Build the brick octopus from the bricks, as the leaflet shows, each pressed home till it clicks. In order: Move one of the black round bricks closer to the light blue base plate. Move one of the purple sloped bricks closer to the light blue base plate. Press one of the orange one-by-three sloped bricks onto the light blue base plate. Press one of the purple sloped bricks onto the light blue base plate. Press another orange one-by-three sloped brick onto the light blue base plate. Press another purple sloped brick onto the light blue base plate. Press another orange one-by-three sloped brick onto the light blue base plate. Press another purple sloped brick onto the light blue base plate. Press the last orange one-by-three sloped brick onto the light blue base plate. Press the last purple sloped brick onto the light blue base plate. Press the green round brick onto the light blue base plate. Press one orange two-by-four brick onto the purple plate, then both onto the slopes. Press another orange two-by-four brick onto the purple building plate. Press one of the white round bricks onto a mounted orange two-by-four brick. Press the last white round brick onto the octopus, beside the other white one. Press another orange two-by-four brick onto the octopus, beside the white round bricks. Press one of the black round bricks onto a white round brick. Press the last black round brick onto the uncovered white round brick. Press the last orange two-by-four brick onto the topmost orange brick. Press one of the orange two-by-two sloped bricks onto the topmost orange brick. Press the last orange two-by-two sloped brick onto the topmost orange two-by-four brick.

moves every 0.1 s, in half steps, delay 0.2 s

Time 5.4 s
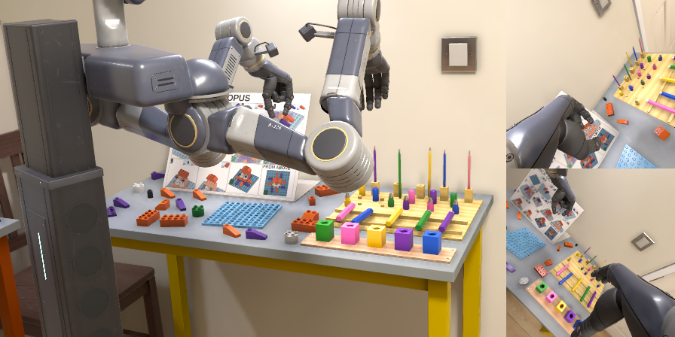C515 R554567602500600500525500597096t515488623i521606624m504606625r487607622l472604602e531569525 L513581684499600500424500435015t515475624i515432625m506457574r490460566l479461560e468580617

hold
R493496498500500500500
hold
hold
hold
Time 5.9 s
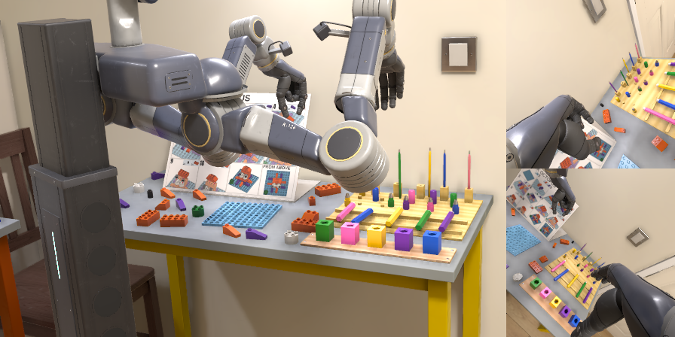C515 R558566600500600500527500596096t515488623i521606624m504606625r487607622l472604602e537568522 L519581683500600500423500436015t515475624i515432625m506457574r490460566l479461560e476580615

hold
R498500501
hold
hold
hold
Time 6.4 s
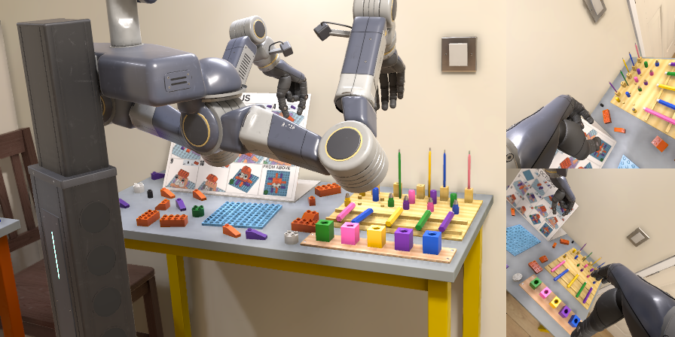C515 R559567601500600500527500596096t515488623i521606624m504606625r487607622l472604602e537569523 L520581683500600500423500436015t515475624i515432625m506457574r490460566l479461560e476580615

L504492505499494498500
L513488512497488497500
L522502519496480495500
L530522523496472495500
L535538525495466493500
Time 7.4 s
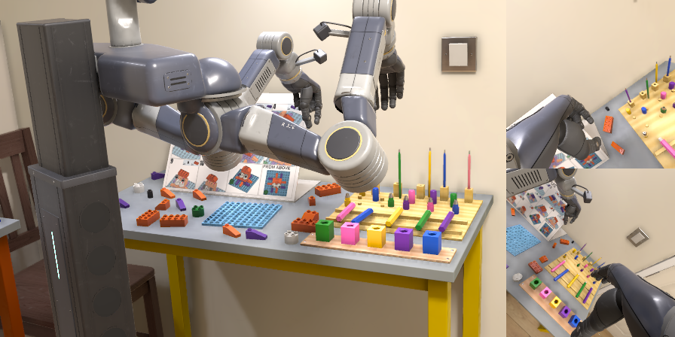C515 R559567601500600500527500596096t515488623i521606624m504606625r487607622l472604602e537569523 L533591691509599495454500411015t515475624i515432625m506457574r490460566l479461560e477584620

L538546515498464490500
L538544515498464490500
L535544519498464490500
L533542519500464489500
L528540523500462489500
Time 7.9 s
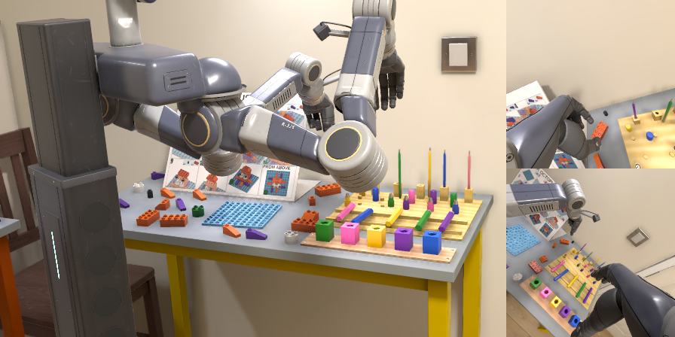C515 R559567601500600500527500596096t515488623i521606624m504606625r487607622l472604602e537569523 L545605696518598497487500401015t515475624i515432625m506457574r490460566l479461560e477588624

L522538530500462489500
L517536538502464489500
L512534542502464489500
L510534548502464489500
L507534551503466490500
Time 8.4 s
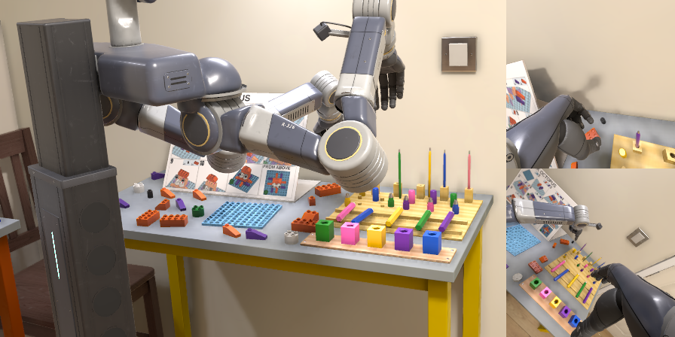C515 R559567601500600500527500596096t515488623i521606624m504606625r487607622l472604602e537569523 L552615704526596505518500402015t515475624i515432625m506457574r490460566l479461560e480589633

L501536547503470492500
L498536539503476492500
L499532524502484495500
L498528511501492497500
L498516505
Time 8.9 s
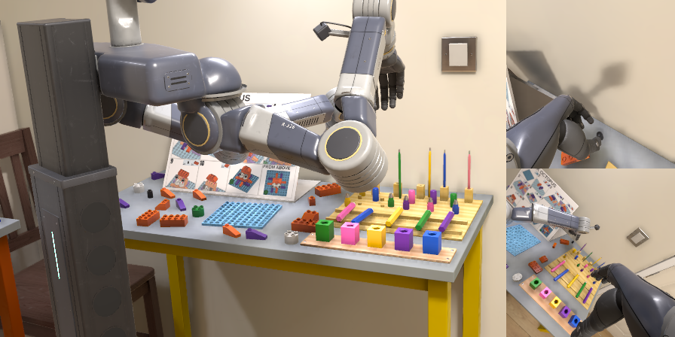C515 R559567601500600500527500596096t515488623i521606624m504606625r487607622l472604602e537569522 L555626717531594517548500412015t515475624i515432625m506457574r490460566l479461560e482588646

hold
hold
hold
L496512501
L495526504
L495532504
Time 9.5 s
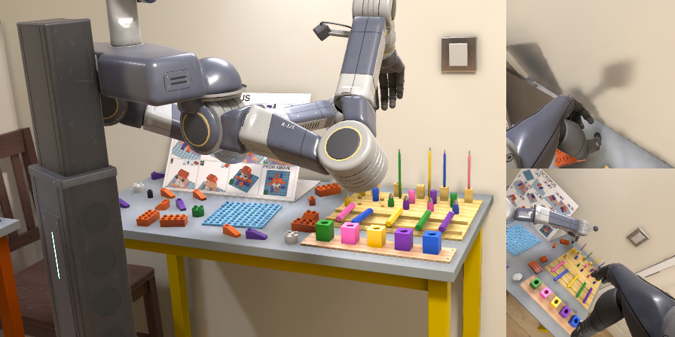C515 R559567601500600500527500596096t515488623i521606624m504606625r487607622l472604602e537569522 L555630718531593518550500413015t515475624i515432625m506457574r490460566l479461560e482588649

L499530503
L498528501
L496522500
L496516500
L496510501
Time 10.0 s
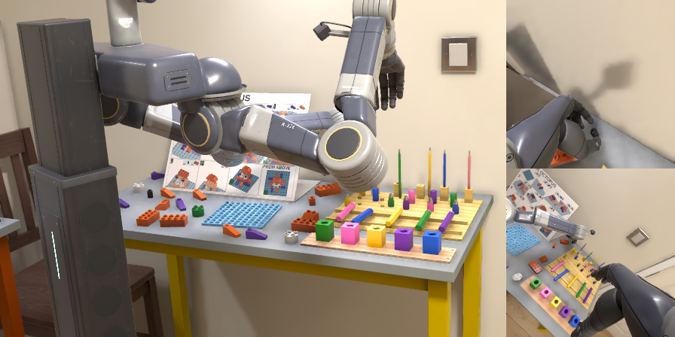C515 R559567601500600500527500596096t515488623i521606624m504606625r487607622l472604602e537569522 L555638719531593518550501413015t515475624i515432625m506457574r490460566l479461560e481591651

hold
L497500499
Lt500496500i500504500
Lt500495500i500505500
Lt500495500i500505500
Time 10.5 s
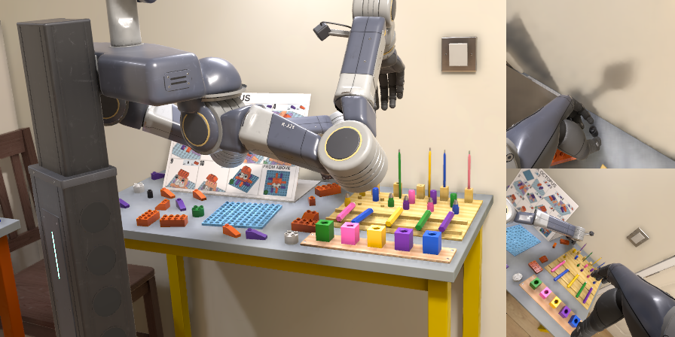C515 R559567601500600500527500596096t515488623i521606624m504606625r487607622l472604602e537569522 L555641719531593518550500413015t515475624i515432625m506457574r490460566l479461560e481592652

Lt500496500i500505500
Lt500496500i500505500
Lt500496500i500506500
Lt500501500i500502500
Lt501496499i501505498m500500499r500500499
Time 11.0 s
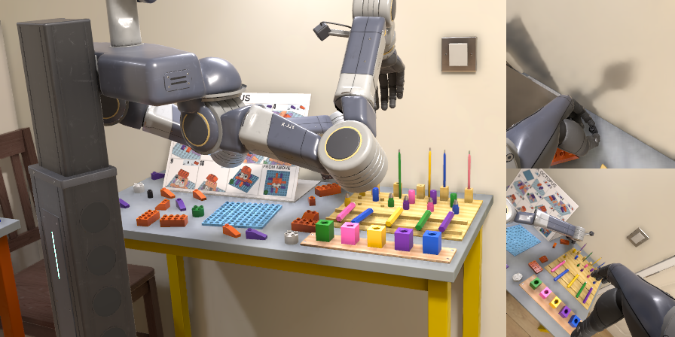C515 R559567601500600500527500596096t515488623i521606624m504606625r487607622l472604602e537569522 L555640719531593518550500413006t515468624i515439626m506457574r490460566l479461560e481592652

Lt501491497i502509496m500500497r500500497l500500497
Lt501487496i502510496l501500497
Lm500500497r500500497
Lt501489497i501510497m500500497r500500497l501499498
Lm500500497r500500497l501500498
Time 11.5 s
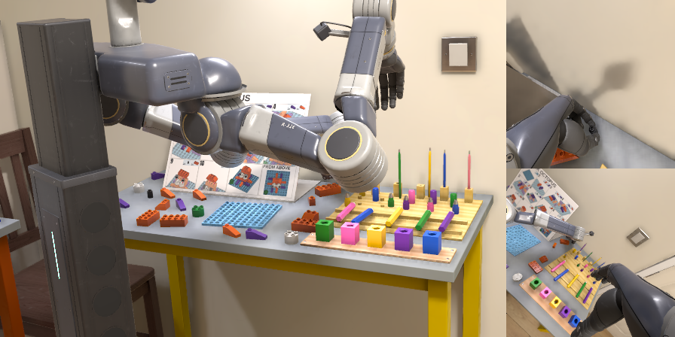C515 R559567601500600500527500596096t515488623i521606624m504606625r487607622l472604602e537569522 L555640719531593518550500413003t515467624i516442625m506456572r490460563l479461557e481592652

Lm500500497r500500497l500500498
Lm500500497r500500497l500500498
hold
L496492500m500500497r500499498l500499498
L496484500e507490495
L497476499m500500497r499499498l500499498
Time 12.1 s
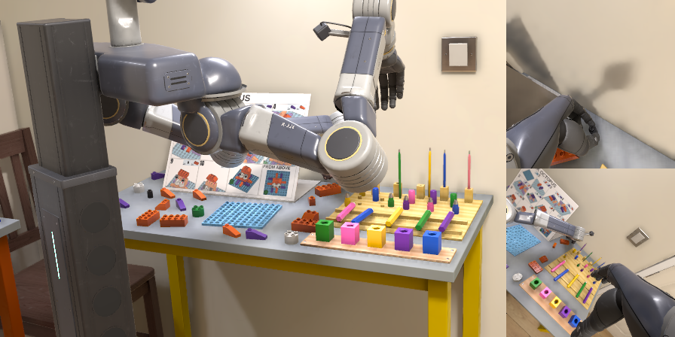C515 R559567601500600500527500596096t515488623i521606624m504606625r487607622l472604602e537569522 L555640719531593518550500413003t515467624i516442625m507456567r491460559l479460554e481592652

L498470501
L496466501
L497464499m500499499r500498499l500499499
L495454493
L497442486500504500500
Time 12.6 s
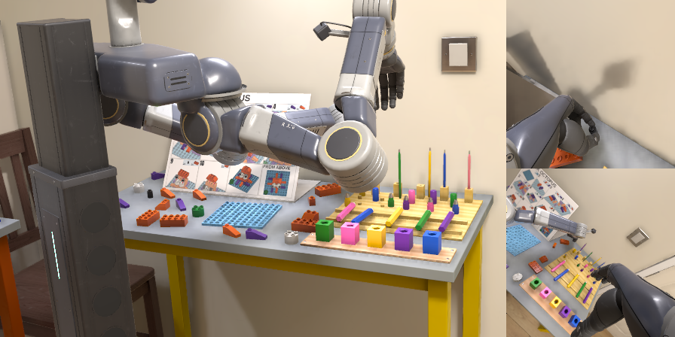C515 R559567601500600500527500596096t515488623i521606624m504606625r487607622l472604602e537569522 L555634719531593518550500413003t515467624i516441625m507456563r490459557l478459551e482589650

L495428472500512500500
L494418457500518500500e499488447
L492416445500524500500e497488441
L486420447500526500500e492492445
L468434478500528500500e490500457
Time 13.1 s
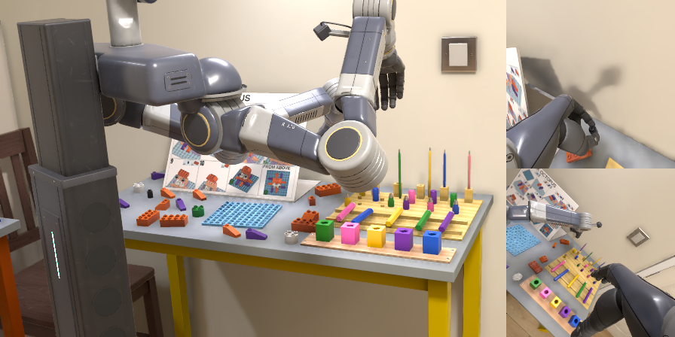C515 R559567601500600500527500596096t515488623i521606624m504606625r487607622l472604602e537569522 L555619714532593516544500410004t515467624i516441625m507455563r490457556l478458551e482587641

L450446511500530500500e491504471
L450450526500526500500e497498486
L460450524500522500500e503488497
L472464515500516500500e504488500
L480482510500510500500e502494499
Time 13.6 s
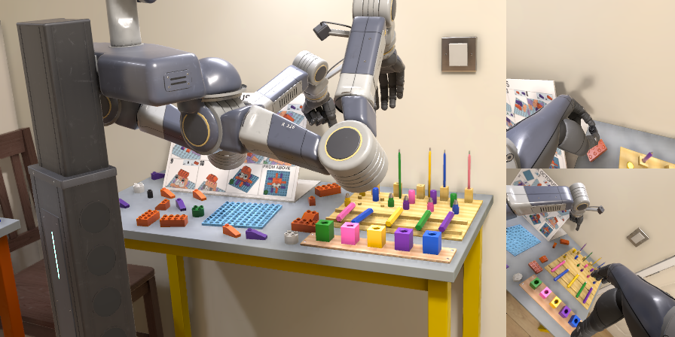C515 R559567601500600500527500596096t515488623i521606624m504606625r487607622l472604602e537569523 L547601708535593507520500402004t515467624i516441625m507455563r490457556l478458551e480586630

L489492504
hold
hold
hold
B496500498
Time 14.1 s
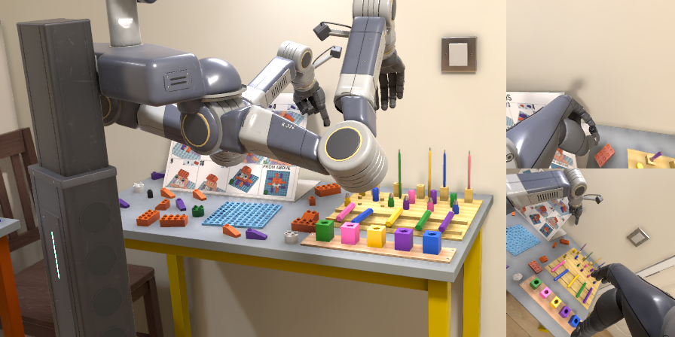C515 R559567601500600500527500596096t515488623i521606624m504606625r487607622l472604602e537569523 L542594711536593503509500400004t515467624i516441625m507455563r490457556l478458551e481584630

B484500492
B468500484
B455499477
B450499475
B453500476
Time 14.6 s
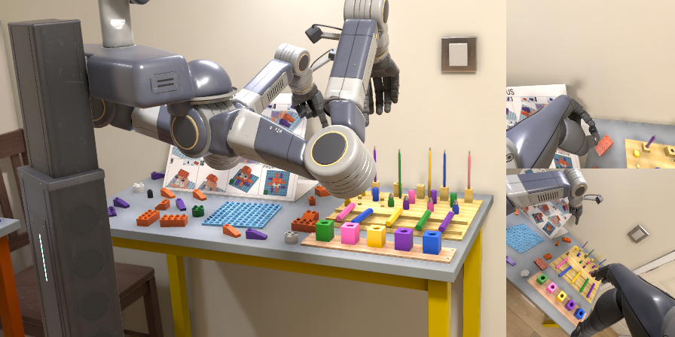C515 R552567591499600500530501595096t515488623i521606624m504606625r487607622l472604602e530569515 L539595702536593502506500400004t515467624i516441625m507455563r490457556l478458551e476584624

B463500481
B479500489
L506508510
hold
hold
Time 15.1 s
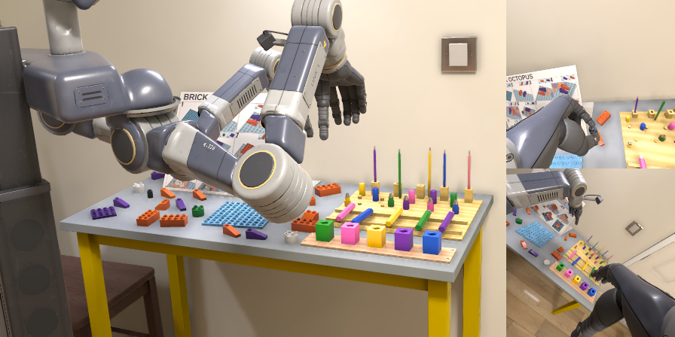C515 R534566569500600500536499593096t515488623i521606624m504606625r487607622l472604602e506569494 L529593680536593500499500400004t515467624i516441625m507455563r490457556l478458551e461584607

Lt503489497
hold
hold
hold
hold
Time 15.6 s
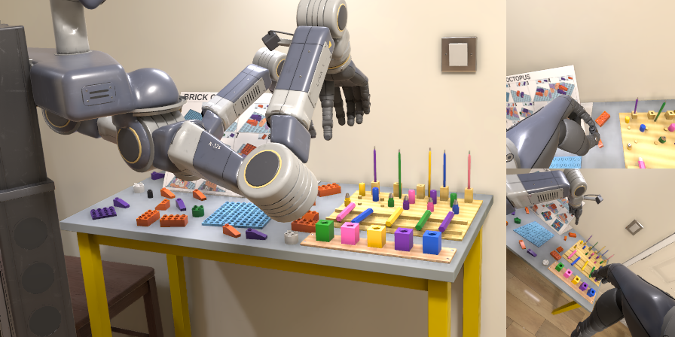C515 R536567570500600500536500593096t515488623i521606624m504606625r487607622l472604602e507569494 L530594681536593500499500400004t516467624i516441625m507455563r490457556l478458551e461584607

hold
hold
Lt500490497e501508508
Le499528526
Le499540541
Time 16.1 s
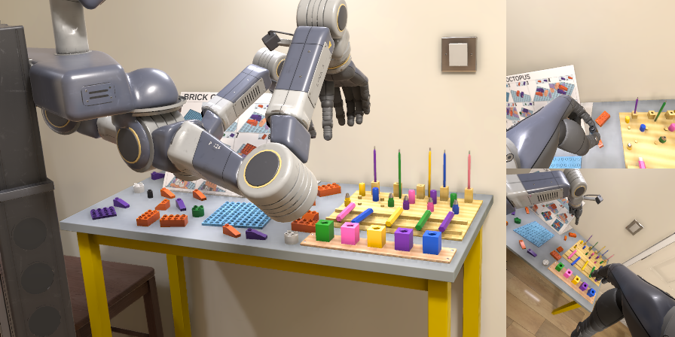C515 R536567570500600500536500593096t515488623i521606624m504606625r487607622l472604602e506569494 L531594681536593500499500400004t516467624i516441625m507455563r490457556l478458551e461584607

Le499540548
Le500536549
Le498532550
Le496528551
Le497524553
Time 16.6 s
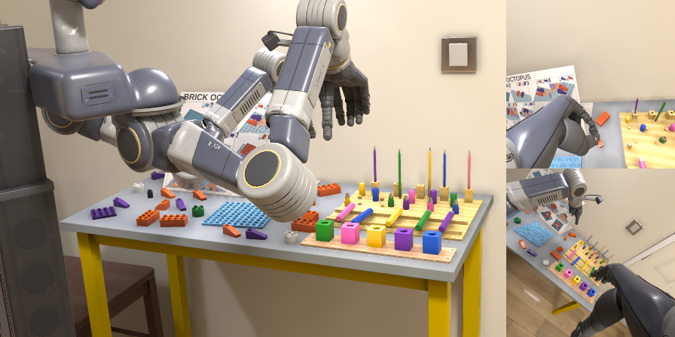C515 R536567570500600500536500593096t515488623i521606624m504606625r487607622l472604602e506569494 L531594681536593500499500400004t516467624i516441625m507455563r490457556l478458551e461594617

Le497520553
Le496516551
hold
hold
hold
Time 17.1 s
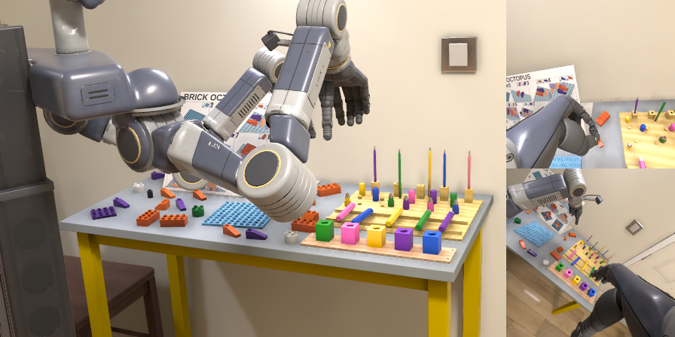C515 R536567570500600500536500593096t515488623i521606624m504606625r487607622l472604602e506569494 L531594681536593500499500400004t516467624i516441625m507455563r490457556l478458551e459601631

hold
hold
L487508499500506500500
L474520495500514500500
L467540491500520500500
L465560488500526500500
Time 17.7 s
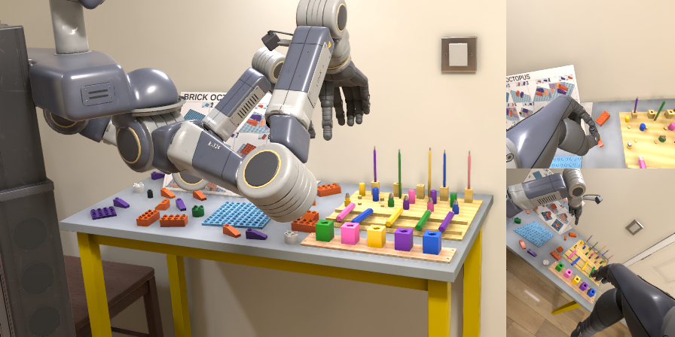C515 R536567570500600500536500593096t515488623i521606624m504606625r487607622l472604602e506569494 L530594681536593499498500400004t516467624i516441625m507455563r490457556l478458551e458602632

L470572484500530500500
L474576482500532500500
L473580485500532500500
L472582487500530500500
L476576494498520501500
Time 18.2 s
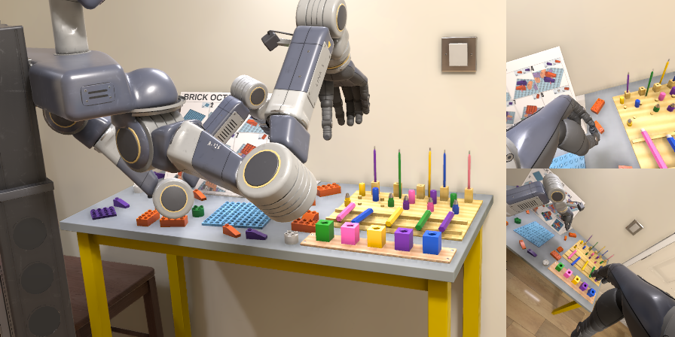C515 R536567570500600500536500593096t515488623i521606624m504606625r487607622l472604602e506569494 L522611677534593490472500404004t516467624i516441625m507455563r490457556l478458551e445618631

L484566498498510501500
L491550499
L496534500499502498500
L498516501
L498504501500500500500
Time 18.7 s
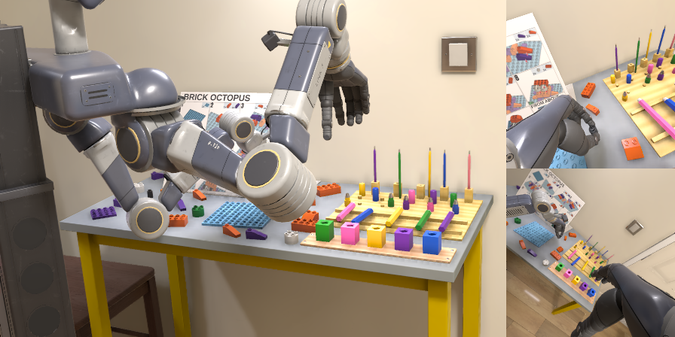C515 R536567570500600500536500593096t515488623i521606624m504606625r487607622l472604602e506569494 L517631675532593484457500410004t516467624i516441625m507455563r490457556l478458551e430628631

hold
hold
hold
L496508501
L496518501
L498524501
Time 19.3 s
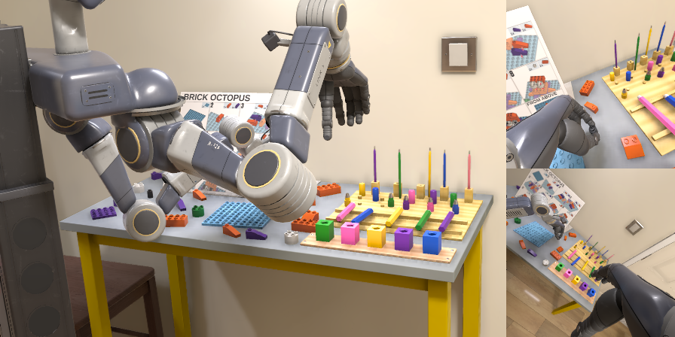C515 R536567570500600500536500593096t515488623i521606624m504606625r487607622l472604602e506569494 L517633674532593484456500410004t516467624i516441625m507455563r490457556l478458551e429629631

L497522499
L497518499
L498514501
L498510501
L498506501t500492498i501508498
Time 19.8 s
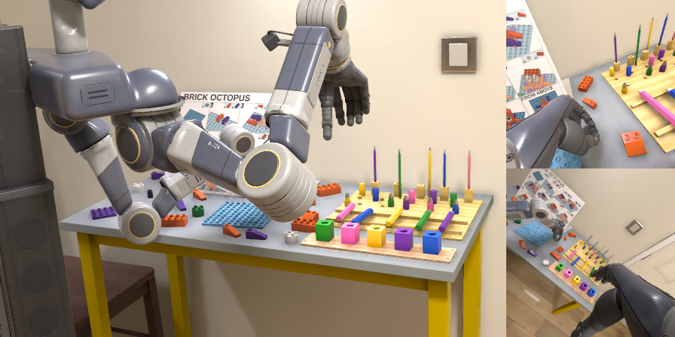C515 R536567570500600500536500593096t515488623i521606624m504606625r487607622l472604602e506569494 L517639674532593484456500410004t516467624i516441625m507455563r490457556l478458551e426630631

Lt500497499i500503499
Lt500501500i500499500
Lt500502500i500498500
Lt501503500i500497500
Lt500504500i499496500
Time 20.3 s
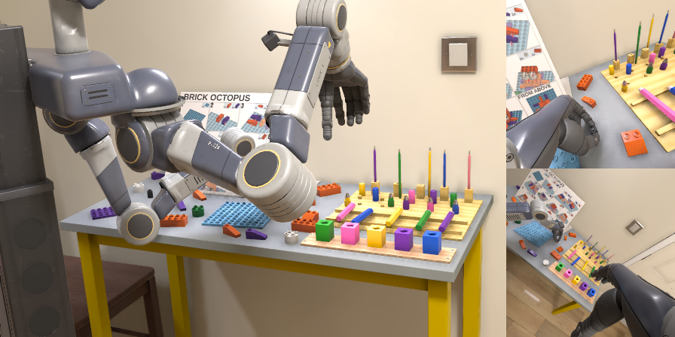C515 R536567570500600500536500593096t515488623i521606624m504606625r487607622l472604602e506569494 L517640674532593484456500410005t515468624i516440626m507455563r490457556l478458551e425630631

Lt500505500i499494500m500501505r500500503l500502504
Lt500503500m500501504r500501504l500501503
Lm500501507r500502507l501502506
Lr500501504l500500503
Lm499499504r500499503l500500503
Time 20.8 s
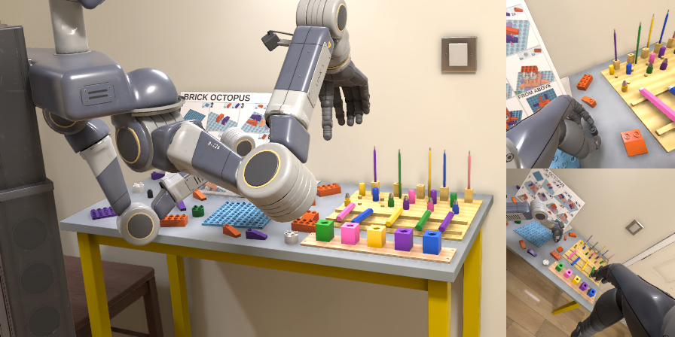C515 R536567570500600500536500593096t515488623i521606624m504606625r487607622l472604602e506569494 L517641674532593484456500410014t515473624i515434626m507456566r490458558l478459553e425630631

Lm499499503r500500502l500500502
Lm500500502
Lm500500502
Lm500500502r500501502l501500501
hold
L496492501
L496484501l500501501
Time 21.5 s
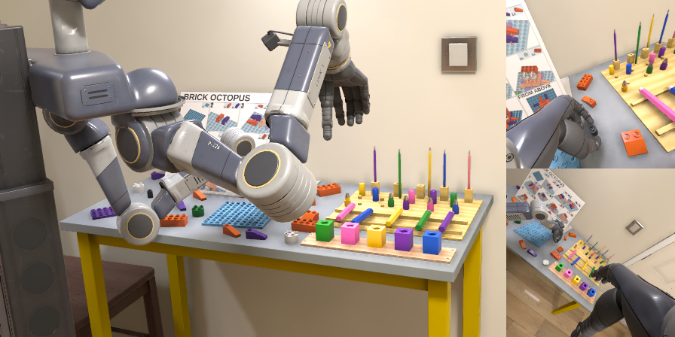C515 R536567570500600500536500593096t515488623i521606624m504606625r487607622l472604602e506569494 L517640674532593484456500410014t515474624i515432626m506456573r490459565l478460558e425630631

L498474501
L498468501
L498464501
L497466499
L497478499
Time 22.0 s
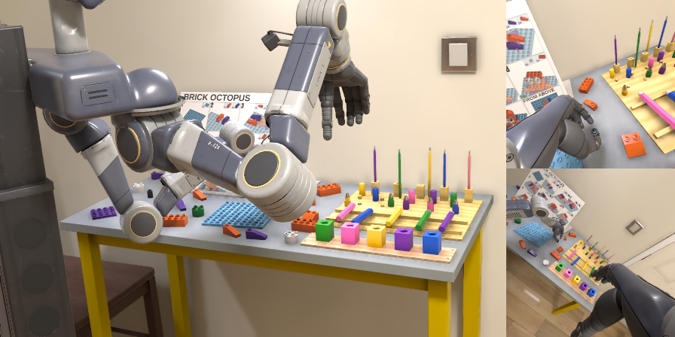C515 R536567570500600500536500593096t515488623i521606624m504606625r487607622l472604602e506569494 L517636675532593484456500410014t515474624i515432626m506456574r490460566l479461560e427629631

hold
hold
hold
R496494501 L498496501
R496484501e501486502 L498486501e500486500
R497470499e500470500 L498470501e500468500
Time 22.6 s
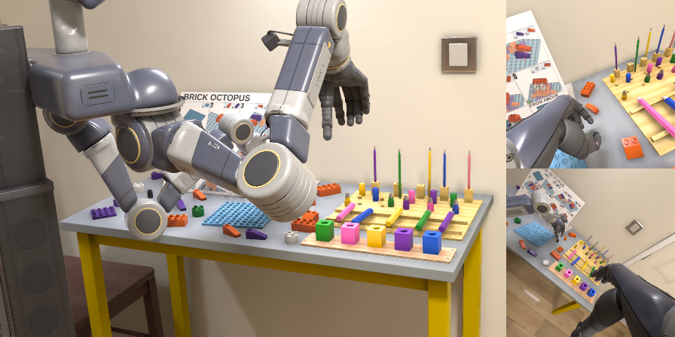C515 R536567570500600500536500593096t515488623i521606624m504606625r487607622l472604602e506569494 L517631674532593484456500410014t515474624i515432626m506456574r490460566l479461560e430628631

R497456499e500460500 L498456501e502458499
R496448500e503452503 L496448501e506456500
R496448501e503454503 L496448501e506456500
R498456501e503458501 L498456501e503458501
R498460501e501460502 L497460499e500460500
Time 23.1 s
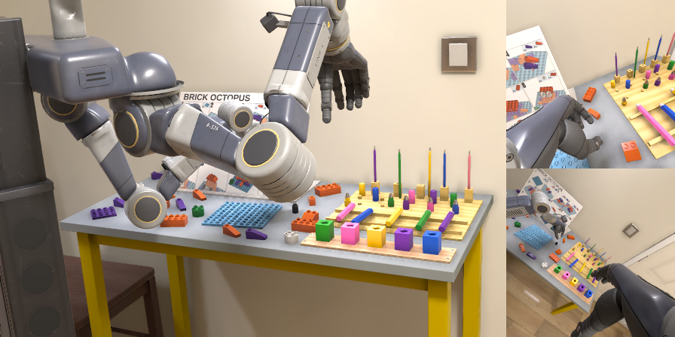C515 R536557570500600500536500593096t515488623i521606624m504606625r487607622l472604602e507560494 L517622674532593484456500410014t515474624i515432626m506456574r490460566l479461560e431620631

R496462501e500462500 L497462499e498460501
R496458501e501460502 L498460501e500458500
R496458500e501460502 L498458501e500458500
R496460500e500462500 L498460501e500460500
R496470501e497470499 L496472501e494464500
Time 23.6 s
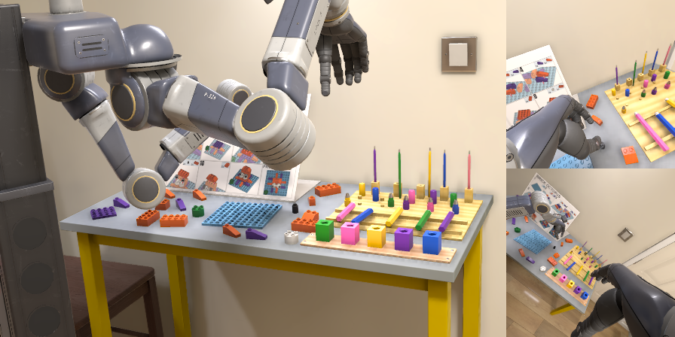C515 R536547570500600500536500593096t515488623i521606624m504606625r487607622l472604602e507548495 L517611674532593484456500410014t515474624i515432626m506456574r490460566l479461560e431608632

R498486501e497484499 L496486501e494480500
hold
hold
hold
hold
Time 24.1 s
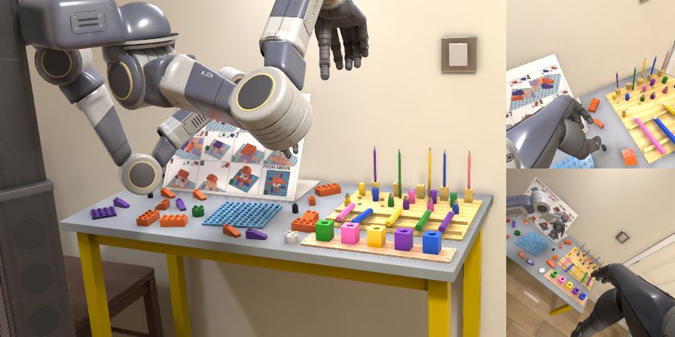C515 R536540570500600500536500593096t515488623i521606624m504606625r487607622l472604602e506542494 L517604675532593484456500410014t515474624i515432626m506456574r490460566l479461560e430601632

hold
L497496499
L500492500499502498500
L504484500499504496500
R496498501 L509474501499504492500e510496513
L513466501498508488500e511494522
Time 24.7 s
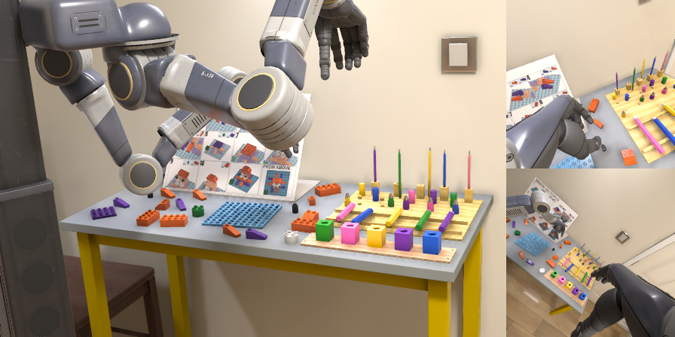C515 R536540570500600500536500593096t515488623i521606624m504606625r487607622l472604602e506542494 L517604674532593484456500410014t515474624i515432626m506456574r490460566l479461560e430601632

L516456502498510488500e514492525
L518448502497512486500e517488528
L518440502498514484500e517488534
L516432502499516481500e518488540
L514424503501520480500e516484547
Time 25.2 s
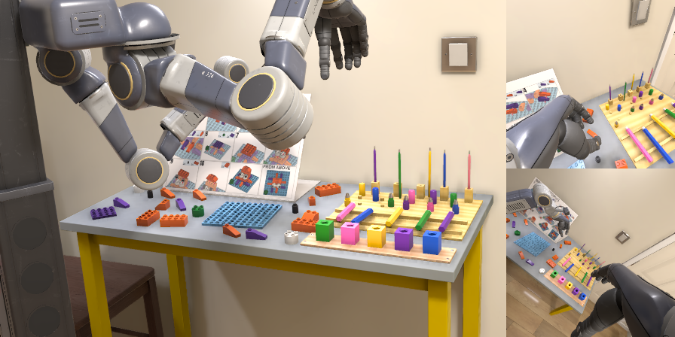C515 R536540570500600500536500593096t515488623i521606624m504606625r487607622l472604602e506542494 L522593674540589479449503414014t515474624i515432626m506456574r490460566l479461560e433599637

L510420503504522481500e515482554
L503418503505524481500e510480560
L496418501506526483500e506478564
L491420499511528483500e500474571
L483426496514528486500e491474576
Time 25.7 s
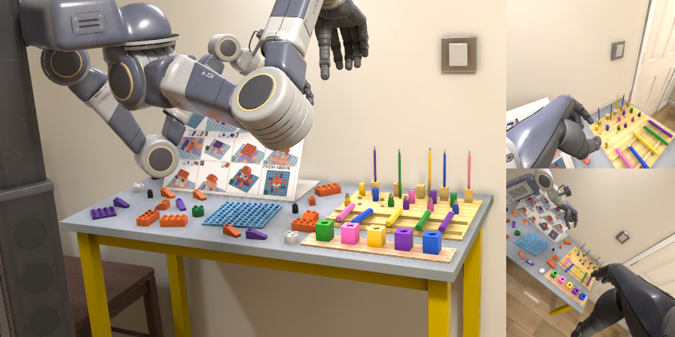C515 R536540570500600500536500593096t515488623i521606624m504606625r487607622l472604602e506542494 L527575675549583473436513424014t515474624i515432626m506456574r490460566l479461560e437595651

L474436495515530490500e484472579
L465448492517532493500e475470580
L458462491518532497500e465468582
L450476494518532502500e455464582
L444490498517530506500e444462577
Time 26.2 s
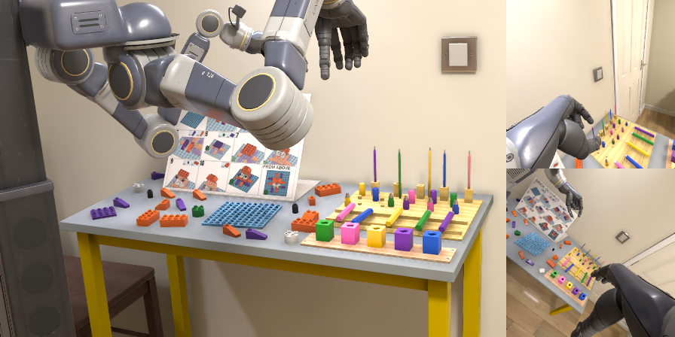C515 R536540570500600500536500593096t515488623i521606624m504606625r487607622l472604602e506542494 L523555673551580469421530447014t515474624i515432626m506456574r490460566l479461560e434587672

L438500505517526511500e436460574
L433506515516520513500e428456569
L431508527516512513500e419452563
L429508538515506511500e413454553
L427508545517500511500e410454544
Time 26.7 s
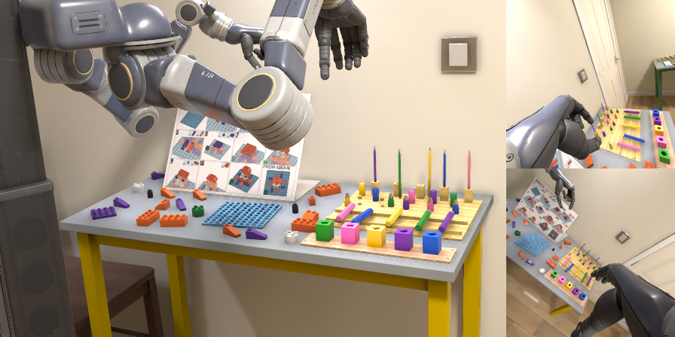C515 R536540570500600500536500593096t515488623i521606624m504606625r487607622l472604602e506542494 L508552673538588472408532476014t515474624i515432626m506456574r490460566l479461560e417577693

L427506550517494511500e408452534
L426506552515490511500e409448525
L427508550513488512500e405454515
L427514545511488513500e410454505
L428516541510488513500e413454497
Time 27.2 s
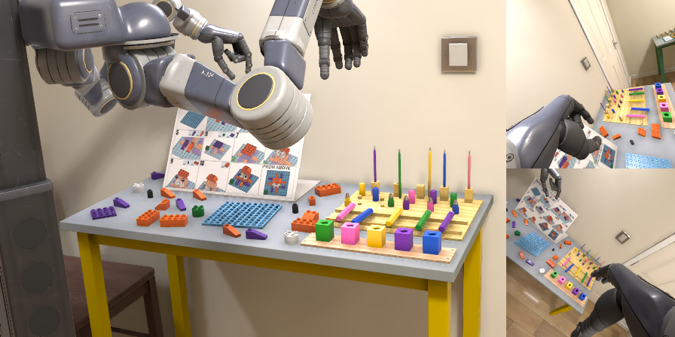C515 R536540570500600500536500593096t515488623i521606624m504606625r487607622l472604602e506542494 L488555685527595487405525481014t515474624i515432626m506456574r490460566l479461560e391564704

L429518534508488514500e417456491
L432520529506488515500e424456487
L435520525503488514500e433462481
L439520519501488513500e440466478
L446518515501490513500e452468480
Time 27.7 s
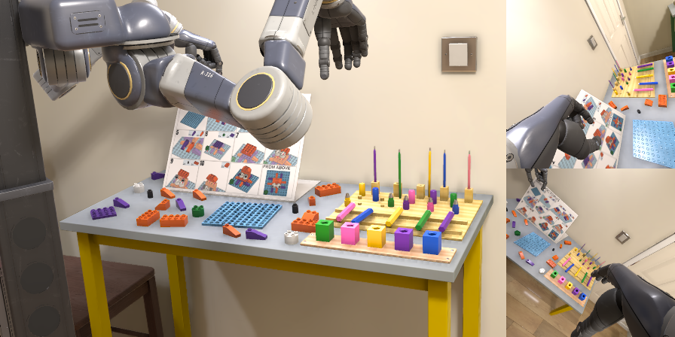C515 R536540570500600500536500593096t515488623i521606624m504606625r487607622l472604602e506542494 L466560698514599499405513471014t515474624i515432626m506456574r490460566l479461560e367552702

L450516511501492513500e456472481
L458514508499492509500e462476480
L464512506500492506500e467482481
L471510503500494506500e475486486
L481506501e486488491
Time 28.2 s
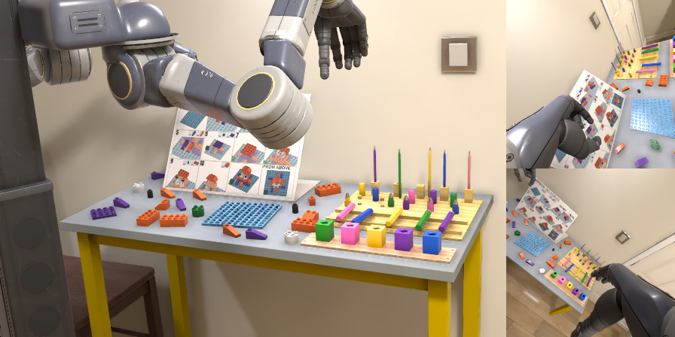C515 R536540570500600500536500593096t515488623i521606624m504606625r487607622l472604602e506542494 L451565702504600500408503462014t515474624i515432626m506456574r490460566l479461560e352544696

L489502500499498503500e492496497
Le498500501
hold
hold
hold
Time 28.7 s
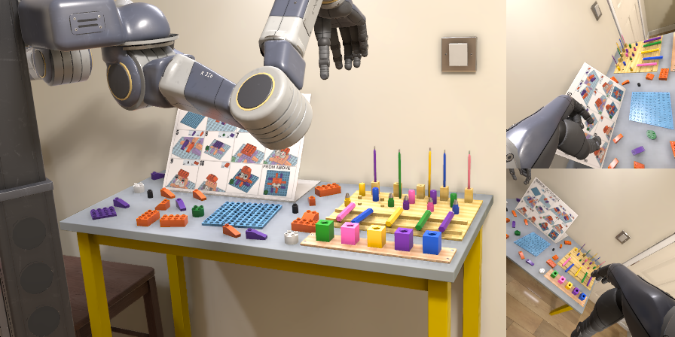C515 R536540570500600500536500593096t515488623i521606624m504606625r487607622l472604602e506542494 L447567702500600500409500459014t515474624i515432626m506456574r490460566l479461560e348542693

hold
hold
L499500498
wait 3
Rm500499500
Ri498500500m500485500r500492501l500499501
Ri496500500m500453485r500462496l502480507
Ri495500500m501445465r502438471l505448498
Rm502460454r502448450l507438471
